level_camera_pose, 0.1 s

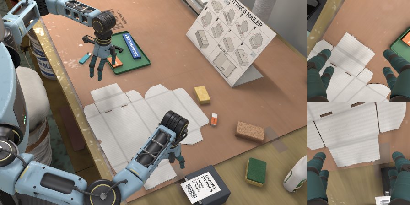R 113 991 592, -5 100 -3, 96 6 26, 112, tips 19 -66 131, 19 67 131, -19 67 131, -19 -67 130. L -133 935 1002, -5 100 -2, 41 4 91, 91, tips 19 51 131, 19 -57 132, -19 -57 132, -19 55 132. Base. Camera 1061, 6 75 66, 100 -8 0
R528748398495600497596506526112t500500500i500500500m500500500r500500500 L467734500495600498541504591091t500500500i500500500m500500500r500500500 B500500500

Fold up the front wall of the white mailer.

R528756399494600497589507545112i500499500m500499500r500501500 L471737500495600497552505585078t500495500i500510500m500510500r500490500
